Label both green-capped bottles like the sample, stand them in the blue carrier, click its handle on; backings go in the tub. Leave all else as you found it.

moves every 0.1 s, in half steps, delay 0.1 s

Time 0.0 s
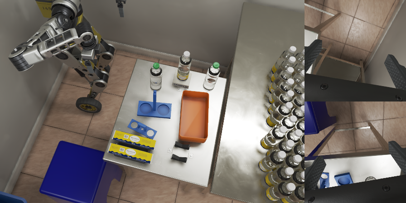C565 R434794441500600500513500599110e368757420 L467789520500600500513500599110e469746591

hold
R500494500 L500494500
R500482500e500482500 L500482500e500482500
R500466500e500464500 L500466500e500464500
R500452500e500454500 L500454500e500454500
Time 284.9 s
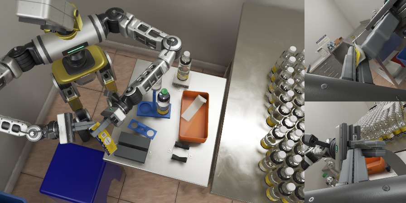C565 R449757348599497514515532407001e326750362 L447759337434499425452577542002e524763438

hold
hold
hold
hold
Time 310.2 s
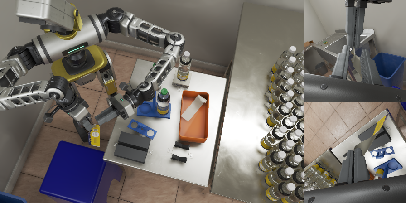C565 R445754342531591472432542560001e360729360 L452752349417501443453555569020e527764445

L503494506
L503496506
hold
hold
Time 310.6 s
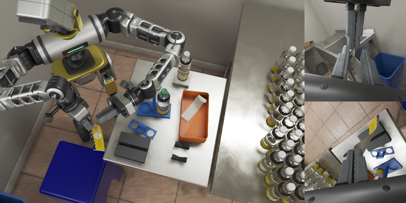C565 R445754342531591472432542560001e360729360 L452751350418501443453555569020e528764446

hold
hold
hold
hold
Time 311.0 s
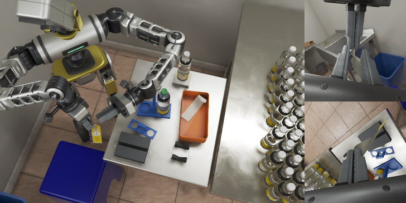C565 R445754342531591472432542560001e360729360 L452751350418501443453555569020e528764446

hold
hold
hold
hold
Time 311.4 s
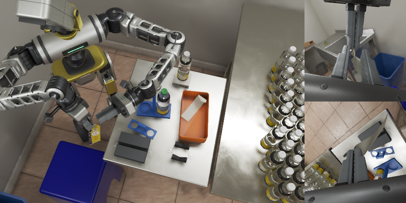C565 R445754342531591472432542560001e360729360 L452751350417501443453555569020e528764446

hold
hold
hold
hold
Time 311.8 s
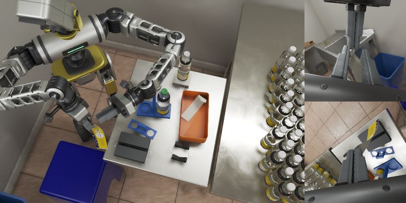C565 R445754342531591472432542560001e360729360 L452751350417501444453555569020e528764446

hold
hold
hold
hold
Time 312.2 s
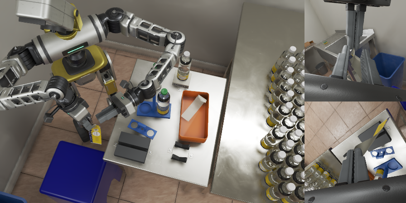C565 R445754342531591472432542560001e360729360 L452751350417501444453555569020e528764446

hold
hold
hold
hold
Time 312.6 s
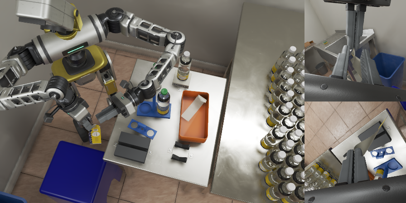C565 R445754342531591472432542560001e360729360 L452751350417501444453555569020e528764446

L500500500507496505500
L502502500514494512500
L504502501521490521500
L506502501528486526500
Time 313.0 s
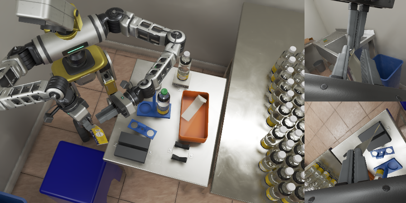C565 R445754342531591472432542560001e360729360 L452752350419500441448548571020e528763446

L507502503531484528500
L507502503531484528500
L506504501531484528500
L506504501530486526500
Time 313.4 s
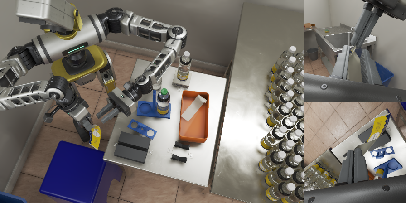C565 R445754342531591472432542560001e360729360 L454752351428498431431515571020e530760451

L506504501523488521500
L504502501517490516500
L500502500509496509500
L500500500
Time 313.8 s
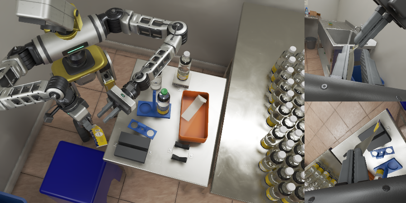C565 R445754342531591472432542560001e360729360 L455753351433500426426497567020e530756453

hold
hold
hold
hold
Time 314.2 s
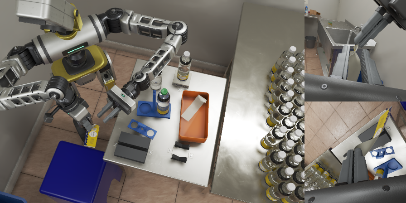C565 R445754342531591472432542560001e360729360 L455753351433500426426496567020e530756453

L500500500500500500516
hold
hold
hold
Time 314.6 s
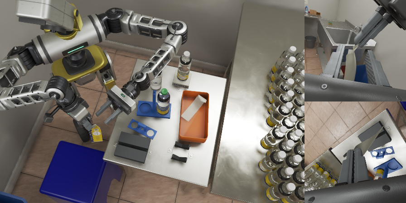C565 R445754342531591472432542560001e360729360 L455753351433500426426496567036e530756453

hold
hold
hold
hold
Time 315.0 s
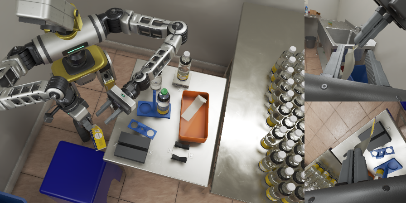C565 R445754342531591472432542560001e360729360 L455753351433500426426497567036e530756453

hold
hold
hold
hold
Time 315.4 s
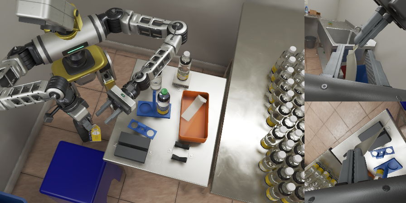C565 R445754342531591472432542560001e360729360 L455753351433500426426497567036e530756453

hold
hold
hold
hold
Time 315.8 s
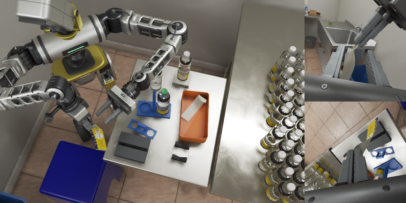C565 R445754342531591472432542560001e360729360 L455753351433500426426497567036e530756453

hold
hold
hold
hold
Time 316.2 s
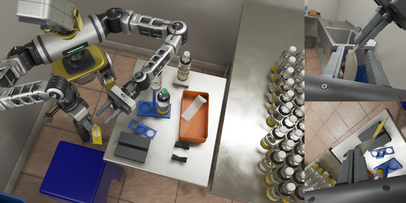C565 R445754342531591472432542560001e360729360 L455753351433500426426497567036e530756453

hold
hold
hold
hold
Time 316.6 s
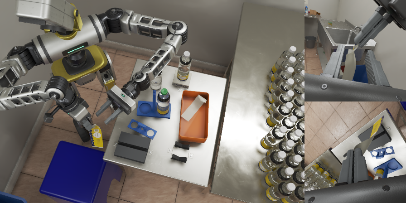C565 R445754342531591472432542560001e360729360 L455753351433500426426497567036e530756453

hold
hold
hold
hold
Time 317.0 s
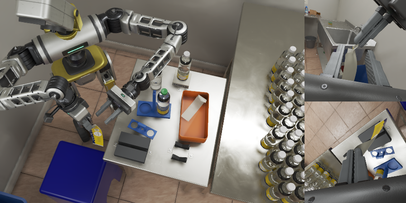C565 R445754342531591472432542560001e360729360 L455753351433500426426497567036e530756453

hold
hold
hold
hold
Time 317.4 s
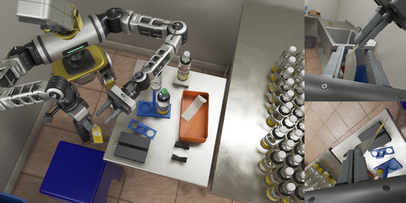C565 R445754342531591472432542560001e360729360 L455753351433500426426497567036e530756453

hold
hold
hold
hold
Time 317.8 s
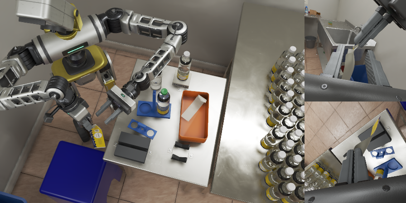C565 R445754342531591472432542560001e360729360 L455753351433500426426497567036e530756453

hold
hold
hold
hold
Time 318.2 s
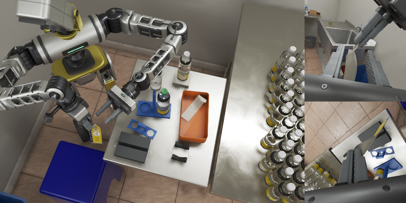C565 R445754342531591472432542560001e360729360 L455753351433500426426497567036e530756453

hold
hold
hold
hold
